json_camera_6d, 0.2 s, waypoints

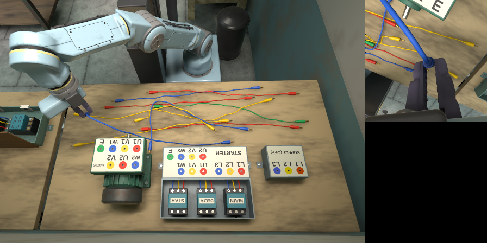R -266 -32 608, 18 54 82, -77 60 -23, 10. Base. Camera 779, -4 -40 -92
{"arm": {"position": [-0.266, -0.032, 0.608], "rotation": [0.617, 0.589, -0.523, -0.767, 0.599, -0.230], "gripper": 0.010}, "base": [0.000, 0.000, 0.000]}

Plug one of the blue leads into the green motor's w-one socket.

{"arm": {"position": [-0.254, -0.024, 0.593], "rotation": [0.499, 0.608, -0.618, -0.844, 0.501, -0.189], "gripper": 0.000}, "base": [0.000, 0.000, 0.000]}
